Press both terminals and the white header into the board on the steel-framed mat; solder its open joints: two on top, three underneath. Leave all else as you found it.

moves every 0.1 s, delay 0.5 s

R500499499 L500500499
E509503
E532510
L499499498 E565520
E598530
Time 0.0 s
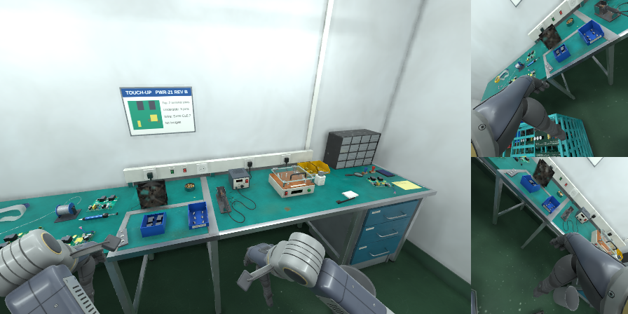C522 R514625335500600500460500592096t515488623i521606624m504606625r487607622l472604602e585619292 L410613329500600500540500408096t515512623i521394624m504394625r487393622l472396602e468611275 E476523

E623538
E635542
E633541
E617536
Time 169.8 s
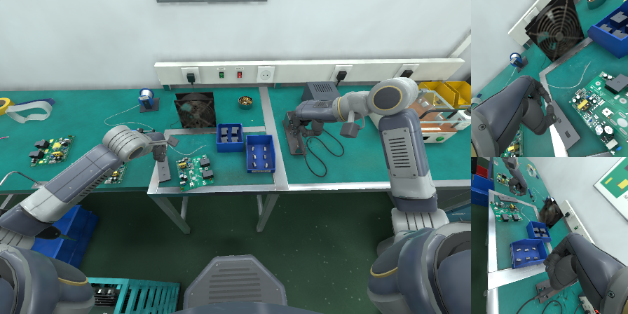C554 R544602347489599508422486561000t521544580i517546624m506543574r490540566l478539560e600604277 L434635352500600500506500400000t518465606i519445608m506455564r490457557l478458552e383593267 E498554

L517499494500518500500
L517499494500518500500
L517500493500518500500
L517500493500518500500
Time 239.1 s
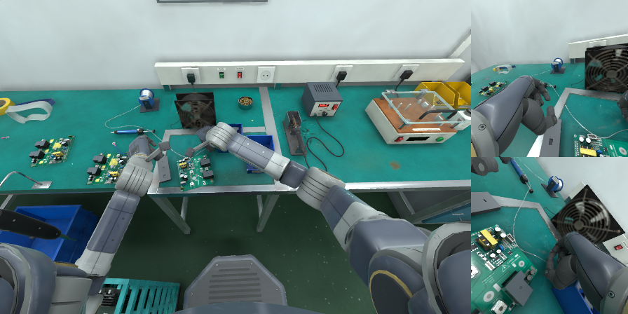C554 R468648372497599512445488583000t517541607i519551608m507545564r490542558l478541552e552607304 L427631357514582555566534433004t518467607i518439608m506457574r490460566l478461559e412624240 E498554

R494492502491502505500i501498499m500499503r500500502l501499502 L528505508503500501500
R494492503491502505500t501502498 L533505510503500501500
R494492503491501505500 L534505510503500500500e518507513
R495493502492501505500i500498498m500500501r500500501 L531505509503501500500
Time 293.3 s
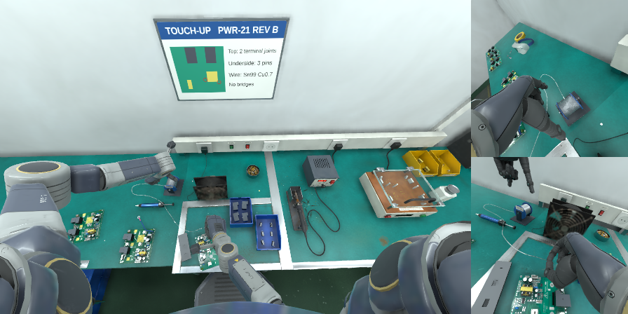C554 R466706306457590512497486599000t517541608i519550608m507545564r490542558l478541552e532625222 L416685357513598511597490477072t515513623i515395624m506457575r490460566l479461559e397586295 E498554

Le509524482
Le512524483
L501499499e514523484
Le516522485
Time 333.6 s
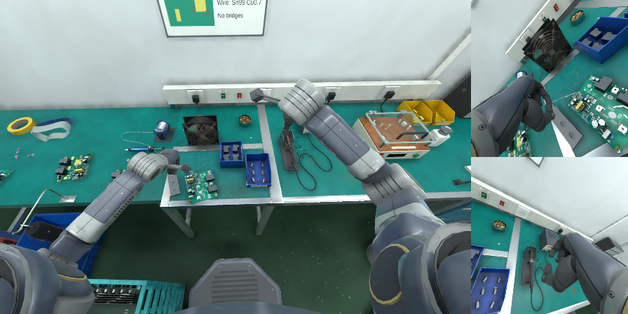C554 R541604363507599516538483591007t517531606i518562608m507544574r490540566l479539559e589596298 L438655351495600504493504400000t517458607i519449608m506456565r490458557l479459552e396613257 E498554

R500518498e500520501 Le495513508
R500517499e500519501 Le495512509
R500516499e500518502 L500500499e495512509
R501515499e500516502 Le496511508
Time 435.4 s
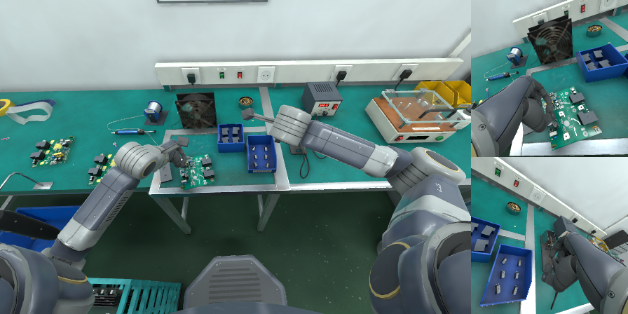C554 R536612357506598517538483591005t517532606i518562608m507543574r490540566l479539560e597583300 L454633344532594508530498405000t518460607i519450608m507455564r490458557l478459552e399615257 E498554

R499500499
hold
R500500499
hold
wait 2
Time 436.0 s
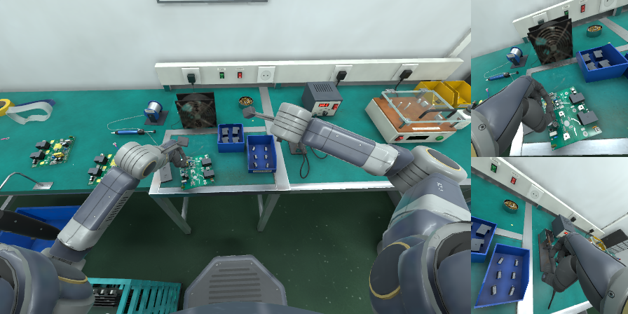C554 R537612357506599516538483591005t517532606i518562608m507543574r490540566l479539560e596583300 L454633344532594508530498405000t518460607i519450608m507455564r490458557l478459552e399615258 E498554

Rt500497504i499504506m499500504r500500501
Rt500485514i497518515m499505522r500498512l501499504
Rt500470518i499532517m498527544r499509538l501501526
Rt499464512i502535509m496552545r496545553l497524546
Rt499471503i505521502m498552527r498562540l491558539
Rt498484498i505511498m501536507l492558517
Rm501517499r501527500l495540496
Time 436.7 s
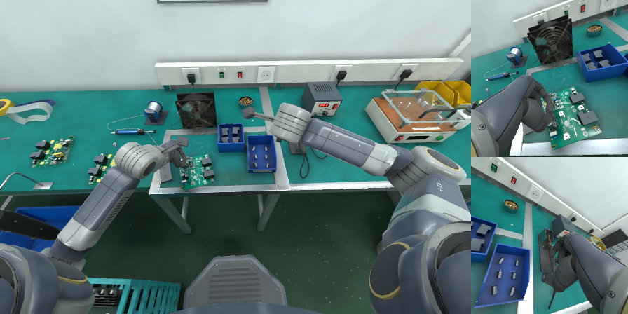C554 R537612357506599516538483591009t517530609i517565612m506543577r490540567l479539560e596583300 L454633344532594508530498405000t518460607i519450608m507455564r490458557l478459552e399615258 E498554

Rr500512498l501513494
Rt499504501i500494501m500497499r500499499l501496502
R504500501500502502500t500512501i500489501m500488500r500490499l501489504 L499500498499501502500
R508502503499505505500t500516501i500486500m500488500r500489500l500488503 L498501496499502504500
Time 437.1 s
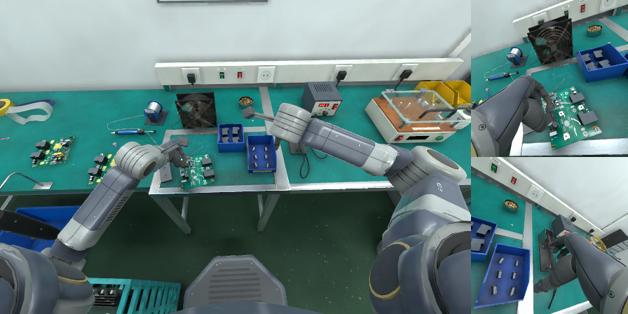C554 R537612357506599516538483591096t516490624i520603625m503599626r487595623l472588609e596583300 L454633344532594508530498405000t518460607i519450608m507455564r490458557l478459552e399615257 E498554

R512504505498509508500t500513500i500489500m500488500r500488500l500487501 L498501495499502504500
R515505507497512510500t500512500i500488500m500488500r500488500 L497500495499503504500
R517505508497513511500t500513500i500487500m500488500r500488500l499495498 L497500495498503505500
R518506508497513511500t500513500i500488500m500488500r500488500 L497501495498502505500
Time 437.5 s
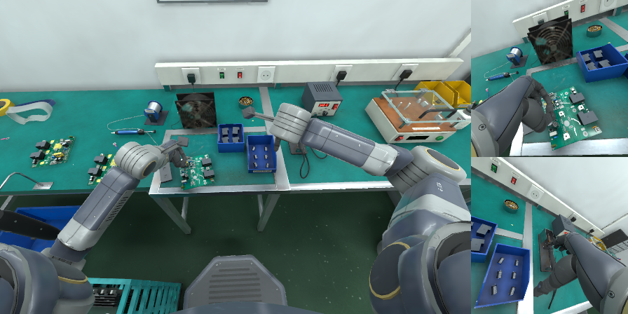C554 R537612357505599516540483590091t515493624i521598626m504600625r488599622l473592608e597583300 L453633344531595507529498404000t518460607i519450608m507455564r490458557l478459552e399615258 E498554

R518506508497513511500t500502500i500499500m500499500r500494500l500502500e504507491 L497501495499502505500
R518505508497512511500t500506500i500498500m500498500r500495500l500499500 L497500495499503504500
R518505507497513511500t500503500i500497500m500496500 L497500495499503504500
R517506507497513511500m500495500 L497501495499502505500
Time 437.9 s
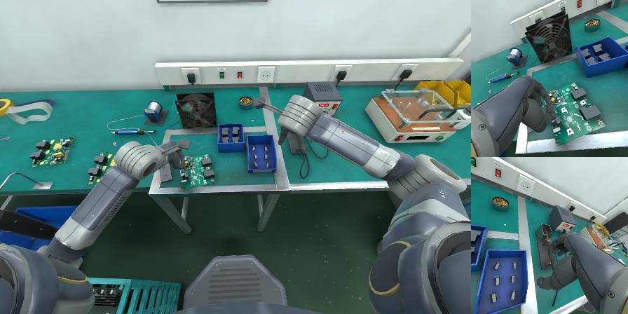C554 R543615360493599512555494583058t515510624i521582625m504584625r488584622l473578609e598588296 L452634342525597504525498403000t518460607i519450608m507455564r490458557l478459552e397613259 E498554

R518506508497513511500i500499500m500499500r500499500 L497501495499502505500e494494505
R518506508497513511500t500506499i500497500m500499500 L498500495499503505500
R517506507497513511500t500502500i500498500 L497500495499503505500
R517506507497513511500t500499500i500499500m500498500 L497501495499502504500
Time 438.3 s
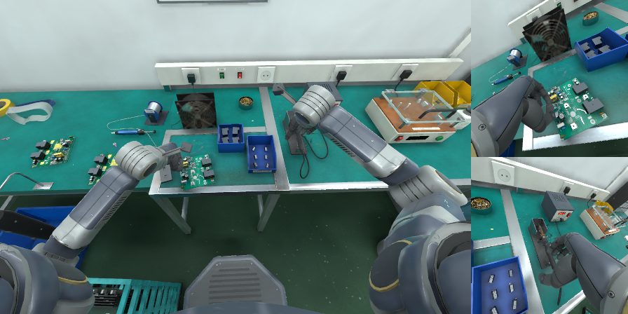C554 R550618364479597510570509571044t515518625i521577625m504578625r488576622l472578609e599592292 L450635340519598502522498402000t518460607i519450608m507455564r490458557l478459552e396612259 E498554

R517506507497513511500i500501500e500503496 L497501495498502504500
R518506507497513511500e501502497 L497501495498502505500
R518506507497513511500 L497501495499503505500
R517506507497512511500 L497501495499503504500
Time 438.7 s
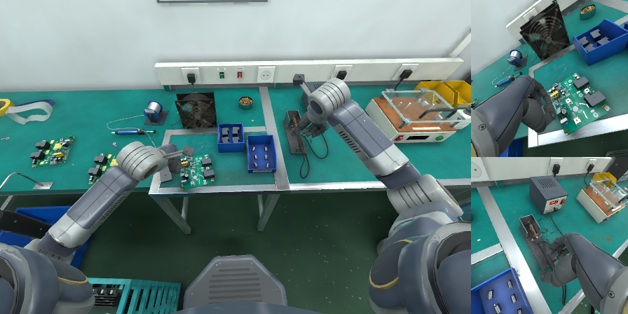C554 R557620368464593511580524555037t515522624i521573625m504575625r488575622l472577609e599595289 L449635338511599500518498402000t518460607i519450608m507455564r490458557l478459552e394610261 E498554

R515506506498511510500 L497500495499502504500
R513505505498510509500 L498500496499502504500
R510504504498509507500 L499500497
R507503503498507505500
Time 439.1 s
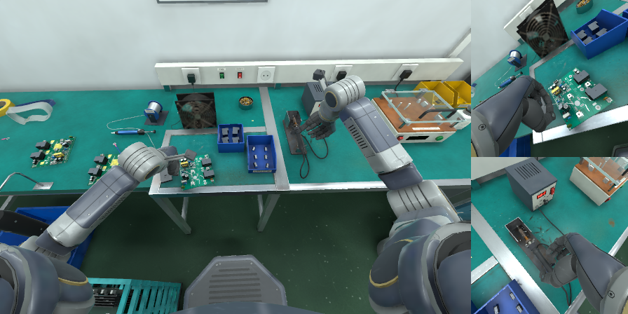C554 R565623371451586515583541537040t515519624i521574625m504574625r488575622l472577609e599597288 L447636336504600497515497401000t518460607i519450608m507455564r490458557l478459552e392608262 E498554

R502504502499504503500
R498505502
hold
hold
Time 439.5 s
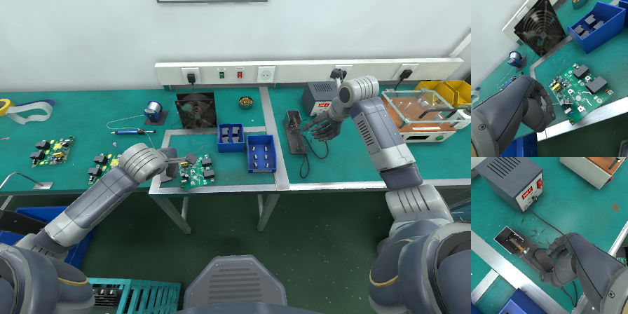C554 R570625374442579520581554522040t515519624i521574625m504574625r488575622l472577609e598598287 L446636335499600496512496401000t518460607i519450608m507455564r490458557l478459552e392607263 E498554

hold
R500500499
hold
hold
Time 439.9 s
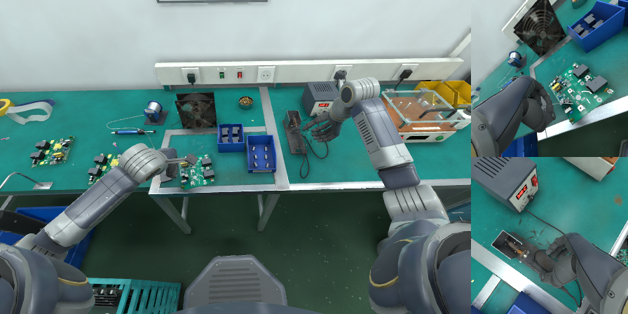C554 R570627375441578521580556519040t515519624i521574625m504574625r488575622l472577609e597599287 L446636335499600496512496401000t518460607i519450608m507455564r490458557l478459552e392607262 E498554

hold
R497500500498503501500
R493503502496505501500
R489506503496505500500
R487509504496505500500
R488511503497503500500
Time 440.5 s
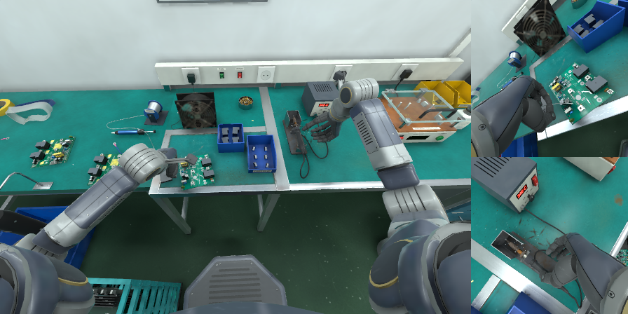C554 R570627375441578521581556519040t515519624i521574625m504574625r488575622l472577609e597599287 L446636335499600496512496401000t518460607i519450608m507455564r490458557l478459552e392607263 E498554

R491511502e496499504
R493509502
R495506501
R496504500
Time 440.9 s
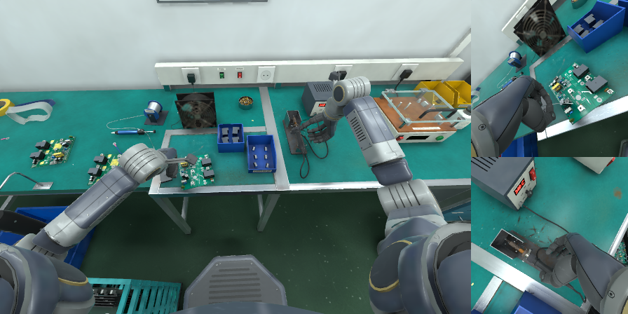C554 R566630377442578521581558509040t515519624i521574625m504574625r488575622l472577609e594599291 L446636335499600496512496401000t518460607i519450608m507455564r490458557l478459552e392607262 E498554

hold
hold
Rt500504500i500496500m500496500r500496500l500495500
Rt500505500i500495500m500495500r500495500l500494500
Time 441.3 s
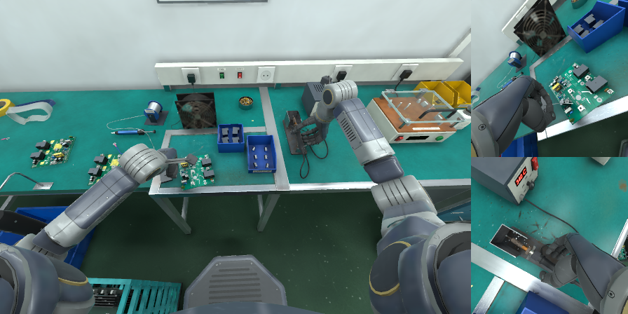C554 R563635378442579521581558508040t515519624i521574625m504574625r488575622l472577609e592599293 L446636335499600496512496401000t518460607i519450608m507455564r490458557l478459552e392607262 E498554

Ri500495500m500495500r500495500l500494500
Rt500504500i500495500m500495500r500495500l500495500
Rt500504500i500495500m500495500r500495500l501495500
R500499499t500504500i501500500m500495500r500495500l501495500
Rt500504500i500501500m500495500r500495500l500495500
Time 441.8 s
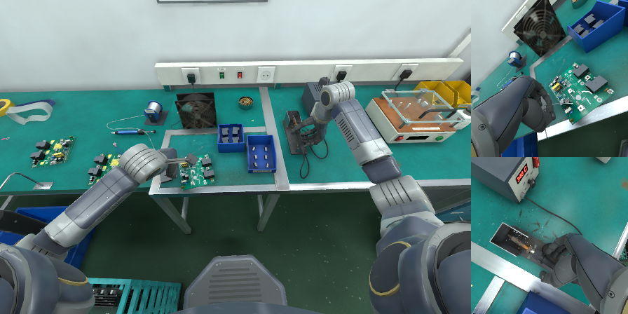C554 R563635378442579521581558508036t515521624i521572625m504572625r488573622l472574609e592599293 L446636335499600496512496401000t518460607i519450608m507455564r490458557l478459552e392607262 E498554

Rt500504500i500502500m500495500r500495500l500495500
Rt500504500m500495500r500495500l500495500
Rt500504500m500495500r500495500l500495500
Rt499504500m500501500r500495500l500495500
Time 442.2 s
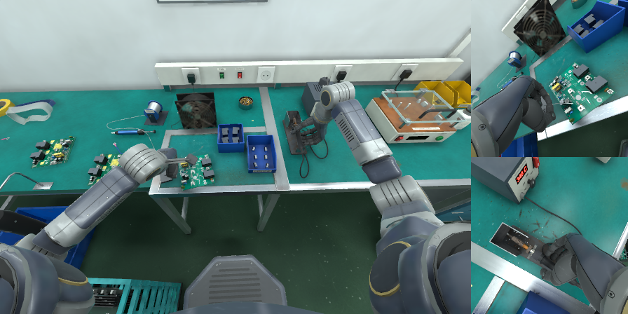C554 R563635378442579521581558508025t515526624i521567626m504566625r488566622l472567609e592599292 L446636335499600496512496401000t518460607i519450608m507455564r490458557l478459552e392607262 E498554

Rt500509498i500494499m500497499r500499500l500499500
Rt503528488i499483495m501492496l500501500
Rt506543475i499474490m501485493r500498499
Rt507545471i499474489m501482491r501492497
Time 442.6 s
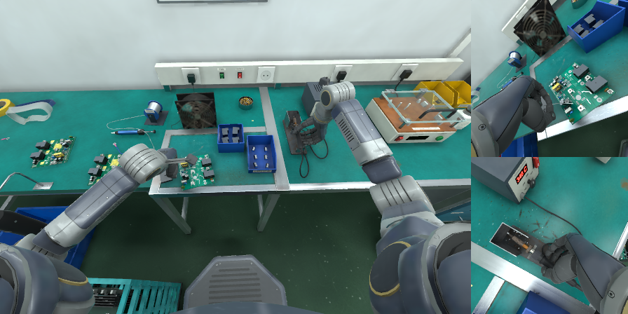C554 R563635378442579521581558508019t516531624i521569626m504560626r488560622l472561609e592599292 L446636335499600496512496401000t518460607i519450608m507455564r490458557l478459552e392607262 E498554

Rt506544472i500475489m501480490r501489495l500499500
Rm501479490
Ri500475489m499479489
Rt502545470i495477490m495479489r501492497
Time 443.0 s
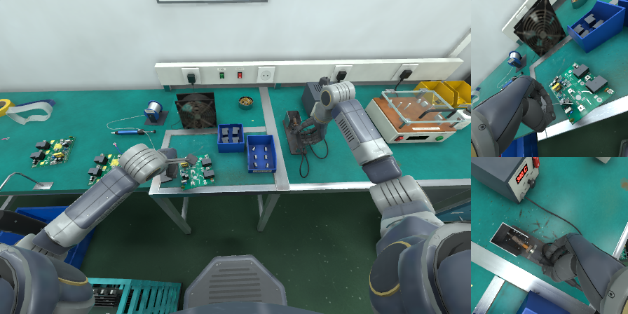C554 R563635378442579521581558508012t516536623i520564625m504561626r488559622l472559609e592599293 L446636335499600496512496401000t518460607i519450608m507455564r490458557l478459552e392607262 E498554

hold
Rm501481490r501491496
hold
Rt506547469i504474489m505482492r501494498l500498500
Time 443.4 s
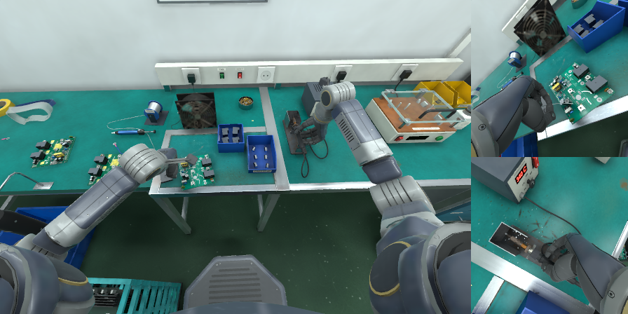C554 R563635378442579520581558508011t520535624i526562624m511561626r488557621l474558609e592599293 L446636335499600496512496401000t518460607i519450608m507455564r490458557l478459552e392607263 E498554

hold
hold
hold
hold
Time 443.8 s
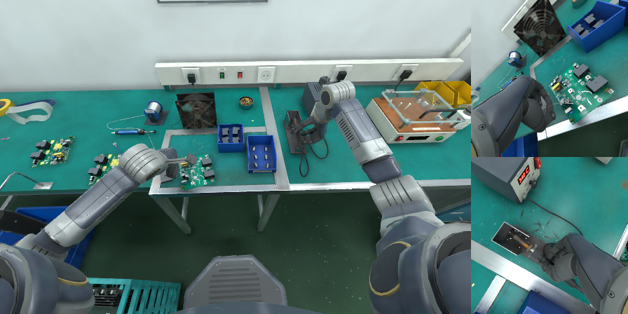C554 R562634379442578521581558509009t517537623i515562624m500559625r487556621l472558609e593599293 L446636335499600496512496401000t518460607i519450608m507455564r490458557l478459552e392607262 E498554

Rt503548468i498472488m505481491r501493497l500499500
hold
R500500499t502546470i498473488r501494497l500498500
R500494499t501543475i499475490m500482491r501494498
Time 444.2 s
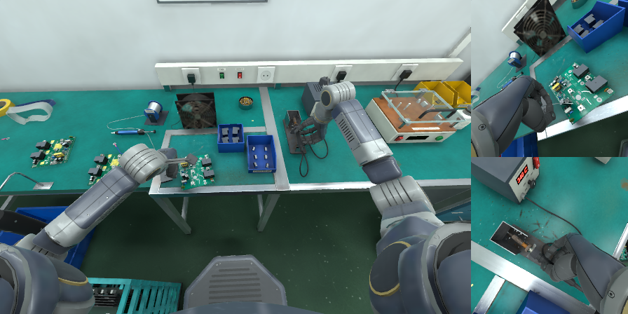C554 R563635379442579521581558509009t520536623i522562625m500558626r487556621l473556609e592599293 L446636335499600496512496401000t518460607i519450608m507455564r490458557l478459552e392607263 E498554

R501488499t500541477i499477490r501495498
R501485499t498538480i501478491m498483492
R501483499t496536481i501479491m498484492
R499479499t495536482i495480492r500497499
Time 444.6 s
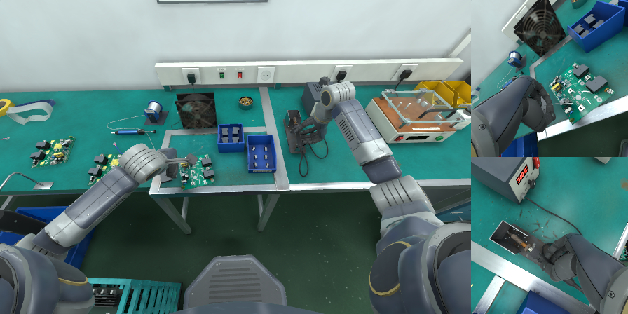C554 R563635379442579521581558509009t522537623i521562625m505559627r488556621l473555609e592599293 L446636335499600496512496401000t518460607i519450608m507455564r490458557l478459552e392607263 E498554

R499475499i498480492m502487493
R499467499t495534483i499480492
R498461498501498499500e505480510
R494466495504494495500t494533483
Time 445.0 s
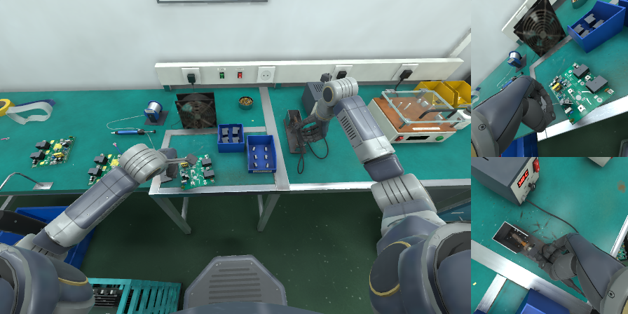C554 R563630378442579521581558508008t526537624i524562626m504557627r488553621l473554609e593597294 L446636335499600496512496401000t518460607i519450608m507455564r490458557l478459552e392607262 E498554

R489477492506491492500t494532484
R486487490507489490500
R485494490508488489500
R485497489508487489500
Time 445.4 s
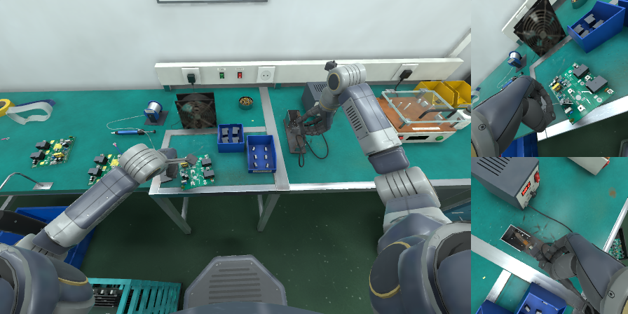C554 R562618378442579521581558509007t526538624i521562626m504556627r488552620l473554609e594591297 L446636335499600496512496401000t518460607i519450608m507455564r490458557l478459552e392607262 E498554

R485498489507487490500
R485497490507487490500
R485497490508488489500e504498498
R485497489508488489500e505497498
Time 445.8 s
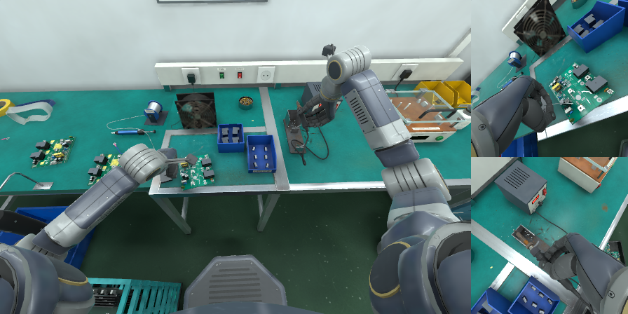C554 R558609375450584520586545525007t526538624i520563626m504556627r488551620l473554609e596590297 L446636335499600496512496401000t518460607i519450608m507455564r490458557l478459552e392607262 E498554

R485497489508488490500
R484497489508487490500
R485498489507487489500
R485498489507488489500
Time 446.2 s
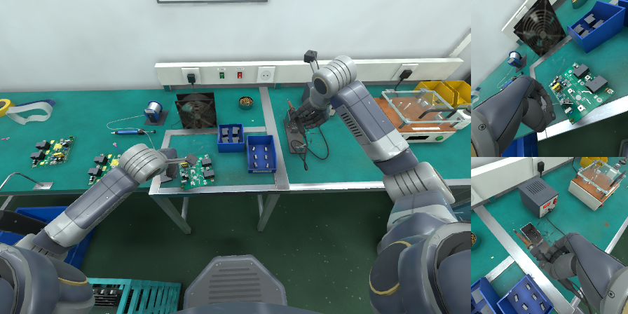C554 R552609372458589521585530544007t526538624i520562626m504556627r488551620l473554609e596590296 L446636335499600496512496401000t518460607i519450608m507455564r490458557l478459552e392607262 E498554

R485498489508488489500
R485498489508488490500e504494499
R486498489508488490500
R486498489508487489500
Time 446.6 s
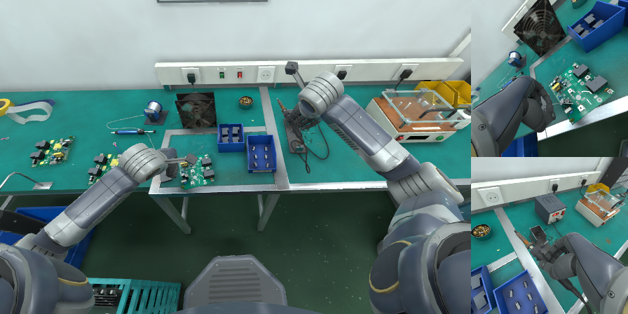C554 R545608367470592526577507564007t526538624i520562626m504556627r488551620l473554609e598589294 L446636335499600496512496401000t518460607i519450608m507455564r490458557l478459552e392607263 E498554

R485498489507487489500
R485498489507488489500
R485498488508488489500
R485498488508488490500
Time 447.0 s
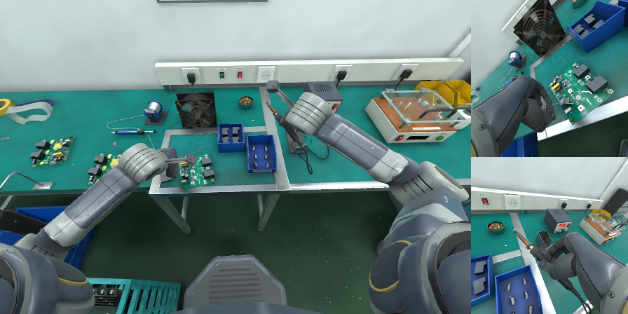C554 R539607363481593532563487576007t526538624i520562626m504556627r488551620l473554609e600588294 L446636335499600496512496401000t518460607i519450608m507455564r490458557l478459552e392607262 E498554

R486498489508487490500e502490503
R486498489507487489500e502488505
R486498489507488489500e500489506
R485499489508488490500e499490506
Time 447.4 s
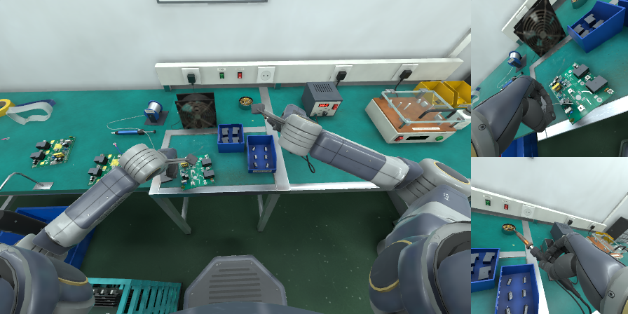C554 R533607359490591540544468584007t526538624i520562626m504556627r488551620l473554609e600586295 L446636335499600496512496401000t518460607i519450608m507455564r490458557l478459552e392607262 E498554

R485499488508487490500
R486498488508488489500
R486498489508488489500
R486499489507487489500
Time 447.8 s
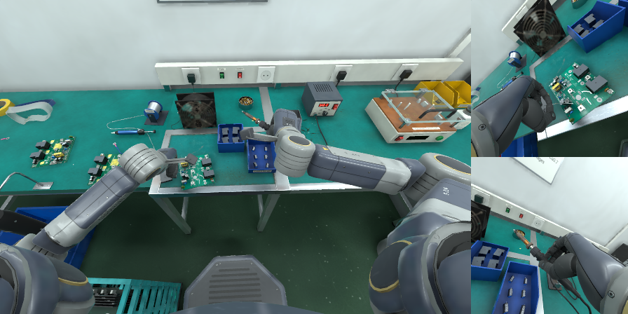C554 R527606355496587549521453586007t526538624i520562626m504556627r488551620l473554609e601581297 L446636335499600496512496401000t518460607i519450608m507455564r490458557l478459552e392607263 E498554

R487499489507487490500
R487499489508488490500e496487507
R487499489508488489500
R486499488508488489500
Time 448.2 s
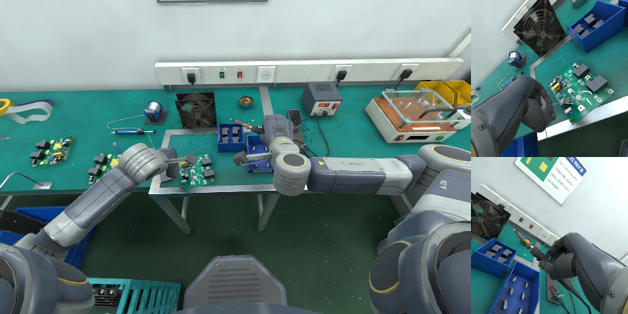C554 R520605350500581559497441581006t526538624i520562626m504556627r488551620l473554609e600577300 L446636335499600496512496401000t518460607i519450608m507455564r490458557l478459552e392607263 E498554

R486499488508488489500
R486498489507487489500
R487498489507487489500e493483507
R487500489508488490500e492486508
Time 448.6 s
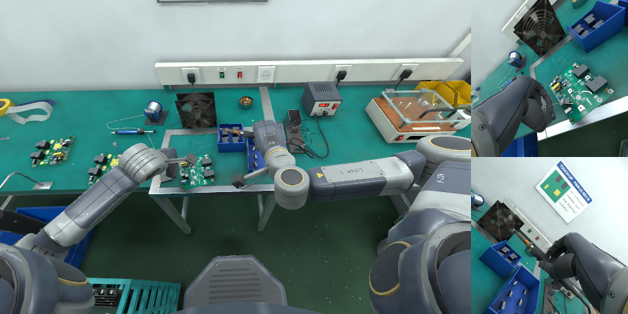C554 R514605346501574568472435571006t526538624i520562626m504556627r488551620l473554609e599571302 L446636335499600496512496401000t518460607i519450608m507455564r490458557l478459552e392607263 E498554

R486501489507488490500e491489507
R483507491506490491500e485497510
R479514492505492493500e481506513
R478519494503494495500e478515511
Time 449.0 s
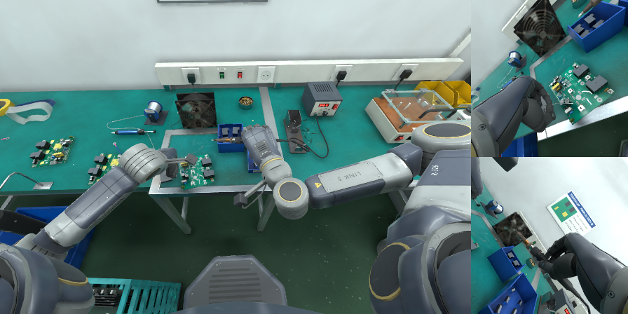C554 R508604342499566576449435556006t526538624i520562626m504556627r488551620l473554609e596566306 L446636335499600496512496401000t518460607i519450608m507455564r490458557l478459552e392607263 E498554

R479521496502497498500e476520510
R480522497e476522509
R481522498t493532485i500481493m501488494
R484519498
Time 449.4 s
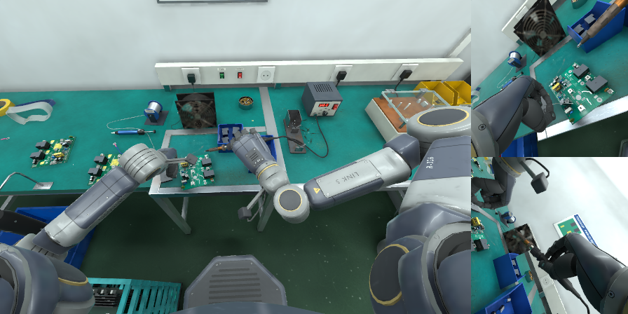C554 R501606338495558582432438539006t526538624i520562626m504556627r488551620l473554609e590565310 L446636335499600496512496401000t518460607i519450608m507455564r490458557l478459552e392607263 E498554

R487516498
R493513498
R497510498
R500505499
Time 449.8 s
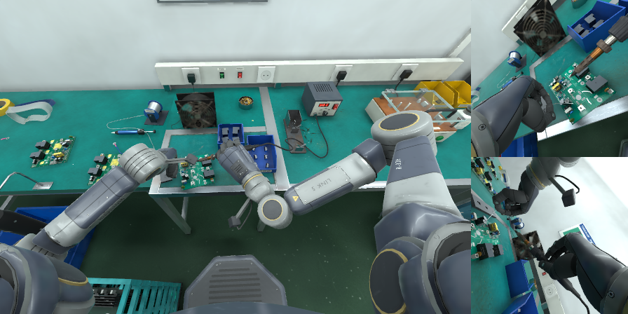C554 R492616337493556583428440535006t526538624i520562626m504556627r488551620l473554609e580574314 L446636335499600496512496401000t518460607i519450608m507455564r490458557l478459552e392607263 E498554

hold
hold
hold
hold
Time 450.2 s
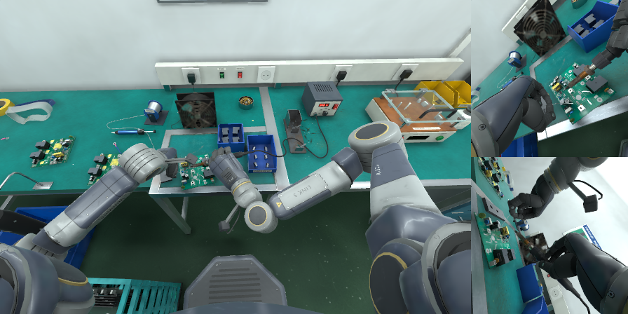C554 R487623337494556583428440535007t526538624i520563626m504556627r488551620l473554609e576580314 L446636335499600496512496401000t518460607i519450608m507455564r490458557l478459552e392607263 E498554

hold
hold
R501499499
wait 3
R501500499500499498500
R502500498500497497500
R502500497500497496500
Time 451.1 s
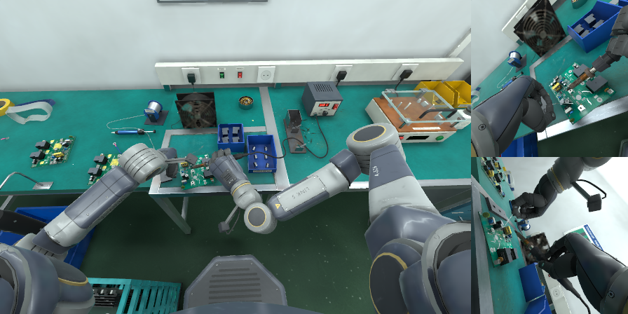C554 R487623337493556583428440535007t526538624i520563626m504556627r488551620l473554609e576580314 L446636335499600496512496401000t518460607i519450608m507455564r490458557l478459552e392607263 E498554

R502500497500497496500e501489503
R502500497501496497500
R502501497501496497500
R503501497500497496500
R502500497500497496500
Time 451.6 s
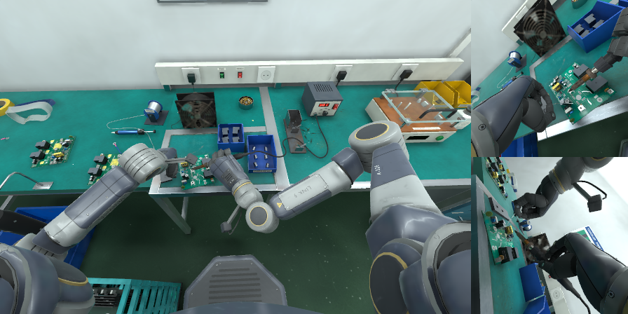C554 R487624336493556582425443533007t526538624i520563626m504556627r488551620l473554609e577578315 L446636335499600496512496401000t518460607i519450608m507455564r490458557l478459552e392607263 E498554

R502500497500497497500
R502500497500497497500t492532484
R502500497500497497500
R502500498500497497500
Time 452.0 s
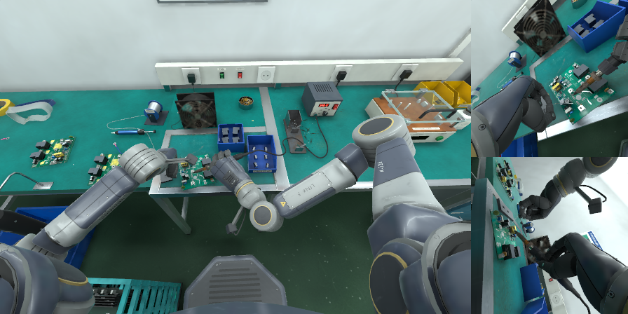C554 R488625336492556582420447529007t526538624i520563626m504556627r488551620l473554609e577574315 L446636335499600496512496401000t518460607i519450608m507455564r490458557l478459552e392607262 E498554

hold
hold
R500500499
hold
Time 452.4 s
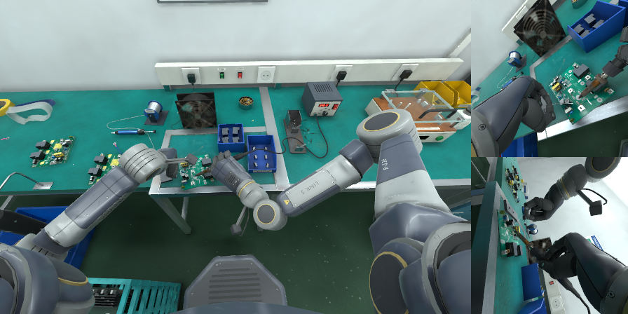C554 R489625335491557582417451525007t526538624i520563626m504556627r488551620l473554609e578571316 L446636335499600496512496401000t518460607i519450608m507455564r490458557l478459552e392607262 E498554

hold
hold
hold
R500502498 L501503499
